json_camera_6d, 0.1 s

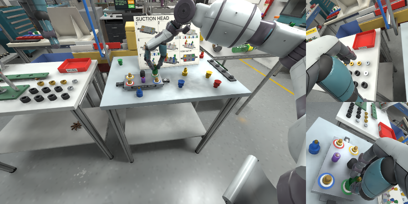R 13 -193 597, 0 71 71, -100 -5 6, 8, tips 22 43 153, 34 72 154, 8 72 154. L -332 -213 366, 0 71 71, 62 55 -55, 119, tips 22 14 152, 30 -130 154, 6 -130 154. Base. Camera 373, 0 -71 -71
{"right": {"position": [0.013, -0.193, 0.597], "rotation": [-0.078, 0.704, -0.706, -0.997, -0.053, 0.057], "gripper": 0.008, "thumb": [0.022, 0.043, 0.153], "index": [0.034, 0.072, 0.154], "middle": [0.008, 0.072, 0.154]}, "left": {"position": [-0.332, -0.213, 0.366], "rotation": [0.783, -0.439, 0.440, 0.622, 0.553, -0.554], "gripper": 0.119, "thumb": [0.022, 0.014, 0.152], "index": [0.030, -0.130, 0.154], "middle": [0.006, -0.130, 0.154]}, "base": [0.000, 0.000, 0.000]}

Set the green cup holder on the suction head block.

{"right": {"position": [0.013, -0.189, 0.602], "rotation": [-0.078, 0.705, -0.705, -0.997, -0.054, 0.056], "gripper": 0.000, "thumb": [0.023, 0.059, 0.148], "index": [0.032, 0.063, 0.152], "middle": [0.008, 0.064, 0.151]}, "left": {"position": [-0.332, -0.213, 0.366], "rotation": [0.784, -0.439, 0.440, 0.621, 0.554, -0.554], "gripper": 0.119, "thumb": [0.022, 0.014, 0.152], "index": [0.030, -0.130, 0.154], "middle": [0.006, -0.130, 0.154]}, "base": [0.000, 0.000, 0.000]}
